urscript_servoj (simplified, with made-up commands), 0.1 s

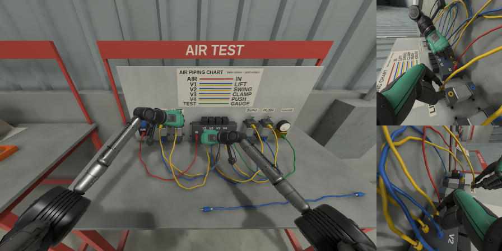R joints 41 22 -32 76 62 -46 -94, 664 -99 936, 77 0 -64, 0 100 0, 2, tips 15 35 124, 16 58 125, 6 45 63, -10 43 56, -22 42 51. L joints 50 19 -32 83 55 -57 -79, 661 54 1044, 76 -1 -65, 1 100 -1, 3, tips 16 -33 124, 16 -57 126, 6 -45 63, -11 -43 56, -22 -42 51. Torso joints 318. Base. Head 0 30. Camera 116 0 1394, 84 0 -54, 0 -100 0
right: servoj([0.7228, 0.3859, -0.5601, 1.3244, 1.0874, -0.8038, -1.6333])
right: rq_move(250)
right: set_thumb([0.015, 0.035, 0.124])
right: set_index([0.016, 0.058, 0.125])
right: set_middle([0.006, 0.045, 0.063])
right: set_ring([-0.010, 0.043, 0.056])
right: set_little([-0.022, 0.042, 0.051])
left: servoj([0.8733, 0.3313, -0.5640, 1.4500, 0.9520, -0.9963, -1.3731])
left: rq_move(246)
left: set_thumb([0.016, -0.033, 0.124])
left: set_index([0.016, -0.057, 0.126])
left: set_middle([0.006, -0.045, 0.063])
left: set_ring([-0.011, -0.043, 0.056])
left: set_little([-0.022, -0.042, 0.051])
set_torso([0.318])
set_base([0.000, 0.000, 0.0000])
set_head([-0.0016, 0.5196])

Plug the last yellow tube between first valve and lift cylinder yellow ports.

right: servoj([0.7229, 0.3819, -0.5609, 1.3126, 1.0916, -0.7981, -1.6448])
right: rq_move(254)
right: set_thumb([0.018, 0.053, 0.117])
right: set_index([0.020, 0.039, 0.117])
right: set_ring([-0.011, 0.043, 0.056])
left: servoj([0.8733, 0.3313, -0.5641, 1.4507, 0.9516, -0.9967, -1.3722])
left: rq_move(255)
left: set_thumb([0.017, -0.042, 0.122])
left: set_index([0.017, -0.049, 0.123])
left: set_ring([-0.011, -0.043, 0.055])
set_head([0.0013, 0.5180])
